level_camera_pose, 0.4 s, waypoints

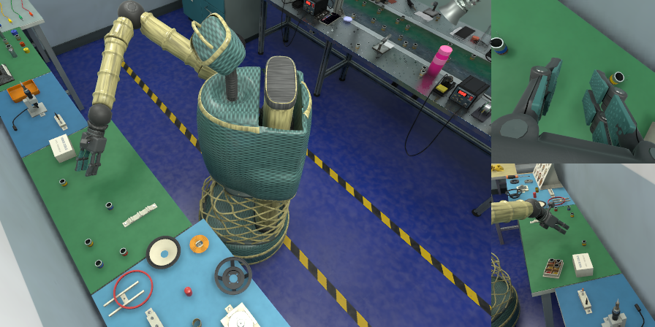R -636 1092 757, -33 72 -62, -88 -1 47, 41. Camera 1987, 1 81 59, 100 -1 0
R341773439467572438412499547041

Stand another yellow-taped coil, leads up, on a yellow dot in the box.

R349773403492571430401499510041
